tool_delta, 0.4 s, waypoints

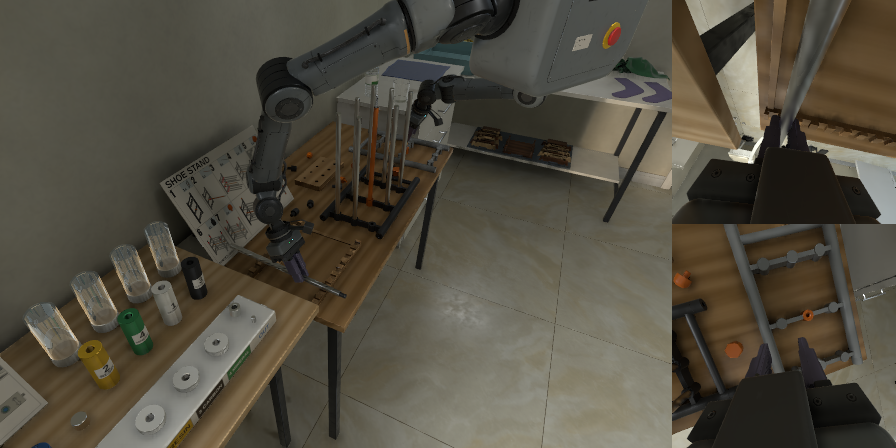R 303 724 1508, -15 93 33, 56 -19 81, 40. L -93 793 778, 38 89 -26, 47 6 88, 14. Base. Camera 862, 0 62 78, 100 0 0

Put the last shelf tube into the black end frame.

R500499500 L468588482467533529486 B500500500
